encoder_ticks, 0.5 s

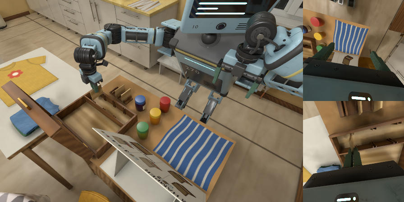R joints 131 53 -89 83 -87 99 -150, 578 -374 124, 0 -1 -100, -1 100 -1, 4. L joints 158 44 -77 107 128 -115 75, 380 205 346, 0 0 -100, 0 100 0, 110. Torso joints 320. Base. Camera 904 248 757, -53 -40 -75, -62 79 2
3539,2651,1039,2994,1061,3169,342,4,3843,2546,1171,3265,3509,739,2905,110,320,0,0,2048

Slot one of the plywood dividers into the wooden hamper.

3528,2654,1037,3006,1057,3157,355,0,3843,2546,1171,3265,3509,739,2905,110,320,0,0,2048
